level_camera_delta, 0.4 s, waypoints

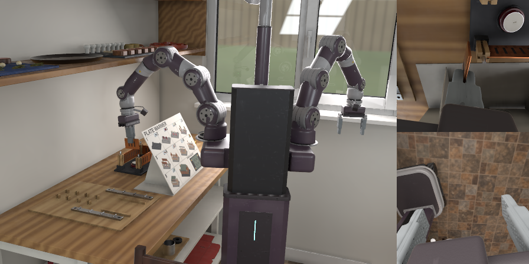R 721 481 1867, 0 100 0, 100 0 -9, 94. L -300 540 1846, 11 99 -7, 54 0 84, 2. Base. Camera 717, 1 26 97, 100 -2 0

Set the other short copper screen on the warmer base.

R500500500500500500500 L496505510499496500498 B500500500
